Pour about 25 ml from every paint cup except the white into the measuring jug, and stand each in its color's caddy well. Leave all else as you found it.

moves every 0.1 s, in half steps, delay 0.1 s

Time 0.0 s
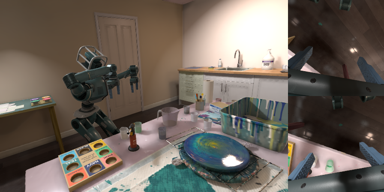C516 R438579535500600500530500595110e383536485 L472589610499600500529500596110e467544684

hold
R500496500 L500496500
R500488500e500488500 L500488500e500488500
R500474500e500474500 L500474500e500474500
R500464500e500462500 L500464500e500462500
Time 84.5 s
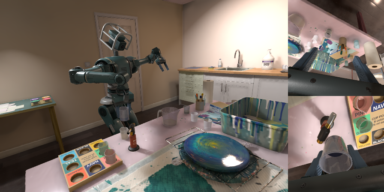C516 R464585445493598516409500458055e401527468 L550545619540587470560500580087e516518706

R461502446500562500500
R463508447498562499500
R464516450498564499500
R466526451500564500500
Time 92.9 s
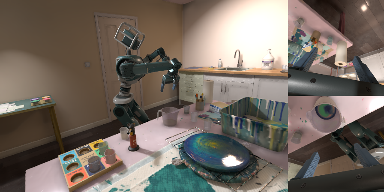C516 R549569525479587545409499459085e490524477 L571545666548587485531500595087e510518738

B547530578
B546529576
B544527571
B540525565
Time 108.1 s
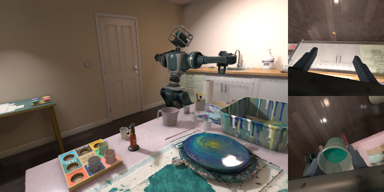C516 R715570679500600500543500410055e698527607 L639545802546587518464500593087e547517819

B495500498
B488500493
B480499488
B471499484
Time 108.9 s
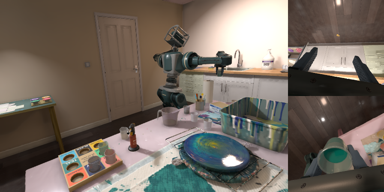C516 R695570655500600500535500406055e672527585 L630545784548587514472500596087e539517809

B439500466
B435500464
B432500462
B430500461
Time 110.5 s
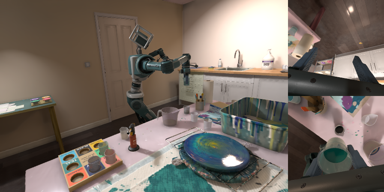C516 R584570574500600500497500400055e536527517 L572544718550587495510500599087e498517775

B490499494
B497499496
B500496492
B499491481
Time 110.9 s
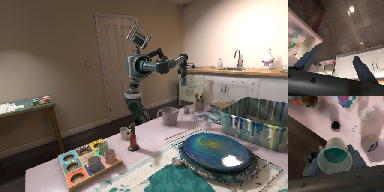C516 R580570571500600500495500400055e531527515 L572545715549587494512500599087e499517774

B498485470
B497480459
B496475450
B495472442
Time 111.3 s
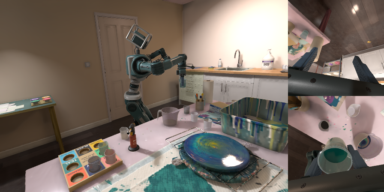C516 R572570551500600500484500401055e516527502 L580545696548587488524500597087e514517762

B495469436
B494466431
B494464428
B494464426
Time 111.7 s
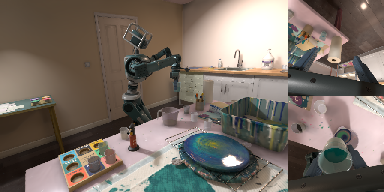C516 R550570519500600500464500407055e486527482 L588545659545587479543500590087e537517738

B494464425
B494464427
B494466430
B494468435
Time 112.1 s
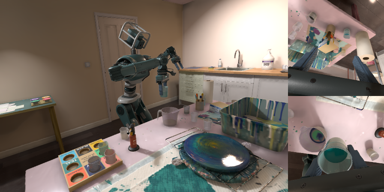C516 R521570490500600500445500417055e450527468 L588545619539587470561500579087e555517707

B495471440
B496475448
B497479457
B498484467
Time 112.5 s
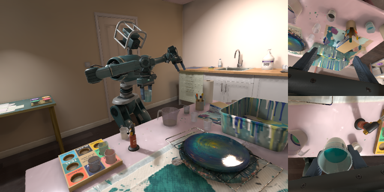C516 R496570474500600500432500427055e422527464 L582545590534587464573500568087e564517682

B499489477
B499494487
hold
hold
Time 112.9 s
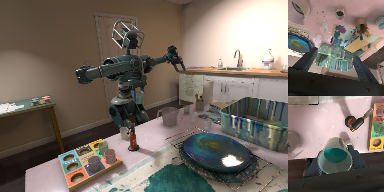C516 R488570470500600500429500430055e414527463 L580545582532587462576500565087e566517675

hold
hold
hold
hold
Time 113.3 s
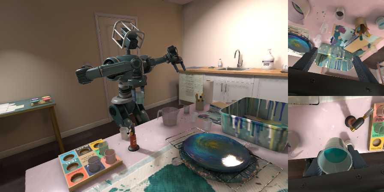C516 R488570470500600500429500430055e415527463 L580545582532587462576500565087e566517675

hold
R505502504500496500500
R512506512500490500500
R524512524500482500500
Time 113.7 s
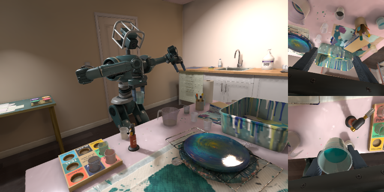C516 R489571471500600500431500427055e416527463 L580545582532587462576500565087e566517675

R538516538500472500500
R550524552500462500500
R563530563500454500500
R571534571500448500500
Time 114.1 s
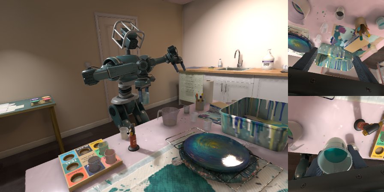C516 R500576482500600500453500412055e429530460 L580545582532587462576500565087e566517675

R573536574501444498500
R574536577501442498500e599518507
R575536575501444498500e601516515
R575536575500444500500e604518522
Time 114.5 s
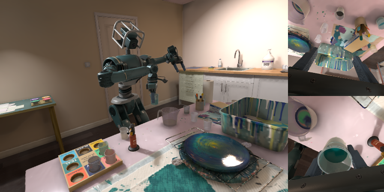C516 R516583498500600500493500400055e451534462 L580544582532587462576500565087e566517675

R575536575500444500500e603520531
R575534575501442498500e598516537
R573536574501444498500
R571534571501446498500
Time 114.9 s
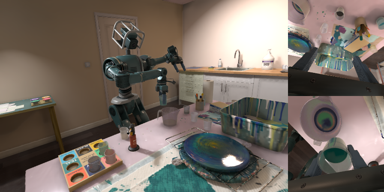C516 R532592514500600500535500406055e473538469 L580545582532587462576500565087e566518675

R568530567501450498500
R556526555501458498500
R544520543501468498500
R529514527500478500500
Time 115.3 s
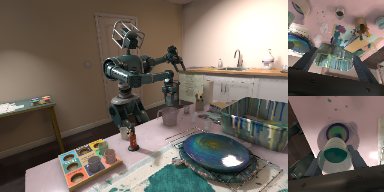C516 R545597526500600500563500422055e486541479 L580545582532587462576500565087e566517675

R517508517500488500500
hold
R501500503501498498500
hold
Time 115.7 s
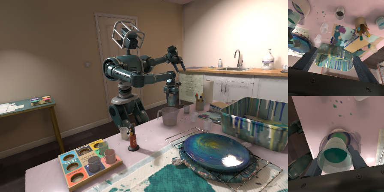C516 R547599528500600500568500426055e489541481 L580545582532587462576500565087e566517675

hold
R503498499504500495500
R506498501510500489500
R509498504518500480500
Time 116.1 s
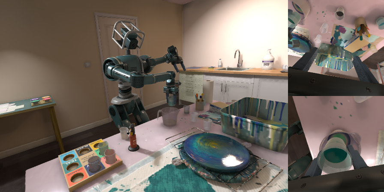C516 R548598529504600504568500427055e487542480 L580545582532587462576500565087e566517675

R512498508527502471500
R514498509531502466500
R514498509534500465500
R512500508535500463500
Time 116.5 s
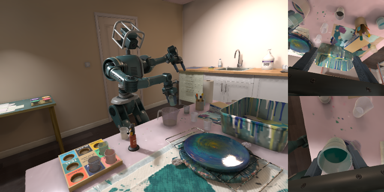C516 R550598530527593525568500426055e475548473 L580545582532587462576500565087e566517675

R511502505535500463500
R507500503533500463500
R505500504531500466500
R505500504530500470500
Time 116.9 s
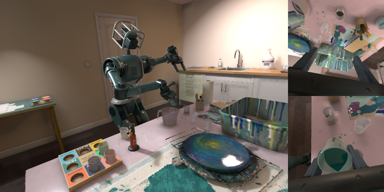C516 R552599531550574545568500426055e459557470 L580545582532587462576500565087e566517675

R504500502526500473500
R502500501522500477500
R500500500517500482500
R500500500513500486500
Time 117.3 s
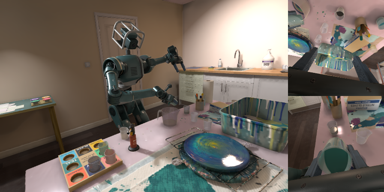C516 R552599532561556556568500427055e451563470 L580545582532587462576500565087e566517675

R501500498507502490500
hold
hold
hold
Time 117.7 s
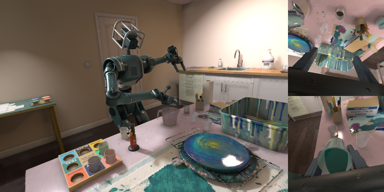C516 R552599531564551557567499426055e449565471 L580545582532587462576500565087e566517675

hold
hold
hold
hold
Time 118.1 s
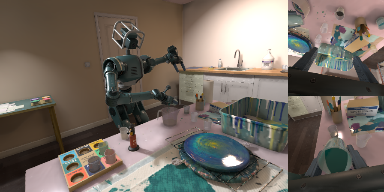C516 R552599531564551558567499426055e449565471 L580545582532587462576500565087e566517675

hold
R499500502502498501500
hold
R499500502
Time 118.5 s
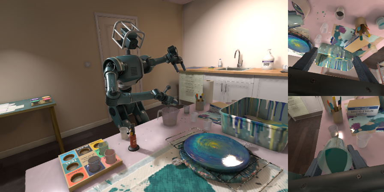C516 R552599532563551558568500427055e449565471 L580545582532587462576500565087e566517675

hold
hold
hold
hold
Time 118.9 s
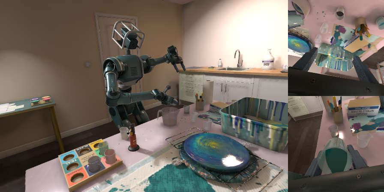C516 R552599532563551558568500427055e449565471 L580545582532587462576500565087e566517675

hold
hold
hold
R500500500495500506500
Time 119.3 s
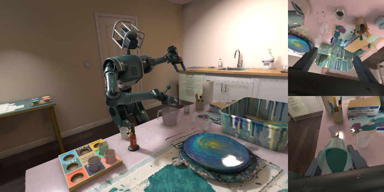C516 R552599532563551558568500427055e449565471 L580545582532587462576500565087e566517675

R500500500486500516500
R500498500475500526500
R499500497465500537500e567450494
R496500494460500543500
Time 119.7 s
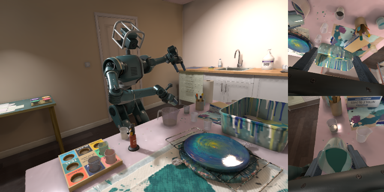C516 R552599532552571548568500427055e458558470 L580545582532587462576500565087e566517675

R493500490456500546500
R489502490456500546500
R487502490458500547500
R485504489460500543500
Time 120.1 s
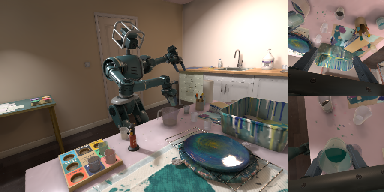C516 R550599530523595522567501426055e477547474 L580545582532587462576500565087e566517675

R486504487463498540500
R489504490473500529500
R492502494483500518500
hold
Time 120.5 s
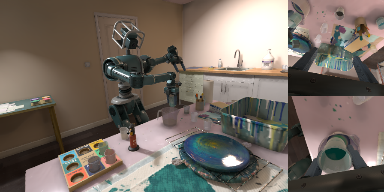C516 R548600528501600501567500426055e488542481 L580545582532587462576500565087e566517675

hold
R501500498500500500500
hold
hold
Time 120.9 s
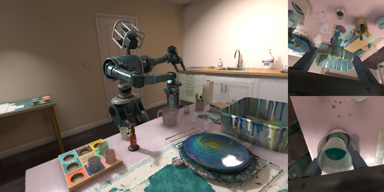C516 R548600527500600500567500426055e489541482 L580545582532587462576500565087e566517675

R492496494500502500500
R482492487500506500500
R468488474500514500500
R452484460500520500500
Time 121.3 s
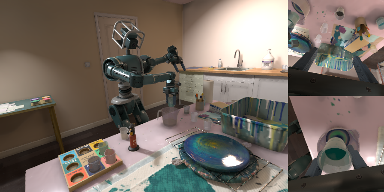C516 R544598525500600500564500423055e485541478 L580545582532587462576500565087e566517675

R435478445500526500500
R424474436500532500500
R415472431499534502500
R414470429501536503500
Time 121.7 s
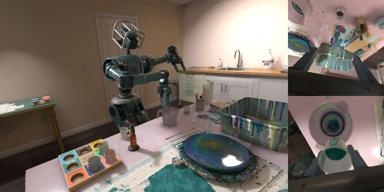C516 R528593512501600500545500411055e468538467 L580545582532587462576500565087e566517675

R412470428501536503500
R412472428499536502500
R412476428499534502500
R415480427500534500500
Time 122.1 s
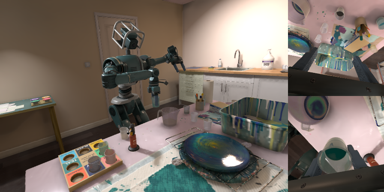C516 R510587496500600500520500402055e443535461 L580545582532587462576500565087e566517675

R412486428500536500500e383474500
R412490428499536502500
R412494428499536502500
R411500425499536502500
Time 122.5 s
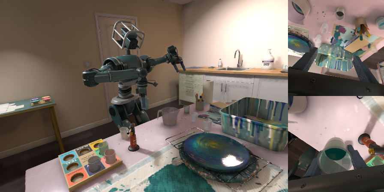C516 R490585481500600500493500400055e418530462 L580545582532587462576500565087e566518675

R410502424500534500500
R410500424500534500500
R410498424500536500500
R410500424499536502500
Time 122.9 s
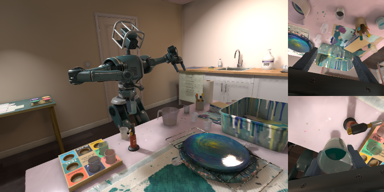C516 R471585464501600500467501406055e396527472 L580545582532587462576500565087e566518675

R410502424499536502500
R411502425499536502500
R411510427500536500500
R414518429500536500500
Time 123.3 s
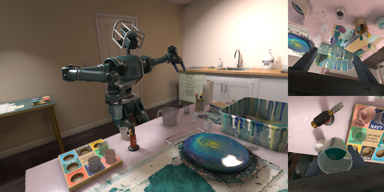C516 R451586448500600501443501418055e384523481 L580545582532587462576500565087e566518675

R416528430499536502500e476498522
R418536430499536502500e484504515
R418544430500536500500
R418550430500536500500
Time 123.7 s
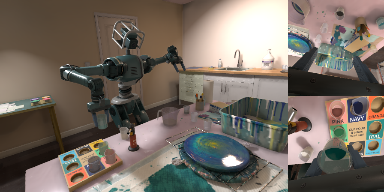C516 R433593433500600501423501436055e381523484 L580545582532587462576500565087e566517675

R420554431497536501500
R421554432497536501500
R422552435499536502500
R425550438499534502500
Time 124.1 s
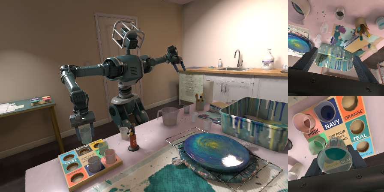C516 R415605419500600501408500460055e384524481 L580545582532587462576500565087e566517675

R437542446500528500500
R450532457498522499500
R465524470499516502500
R478514481499510502500
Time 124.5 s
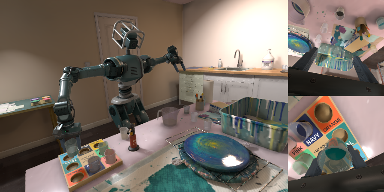C516 R403612410500600501403500476055e390526476 L580545582532587462576500565087e566517675

R491506491
hold
hold
hold
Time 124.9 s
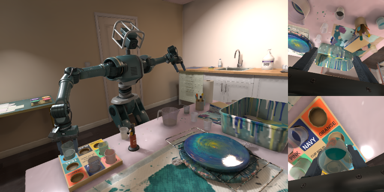C516 R402613408500600500402500478055e391527475 L580545582532587462576500565087e566517675

R499506502
R499514502
R500524504
R499532506
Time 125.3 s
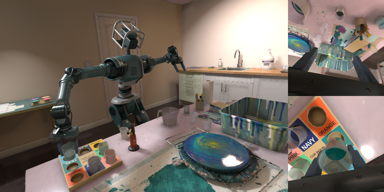C516 R402616409500600500402500478055e391527475 L580545582532587462576500565087e566517675

R497540505498502499500
R498544504
R499540502
R500536500
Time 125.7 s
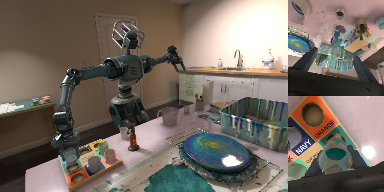C516 R402625410500600500402500479055e395530472 L580545582532587462576500565087e566517675

R500532500
R500528500
R499522502
R500518500
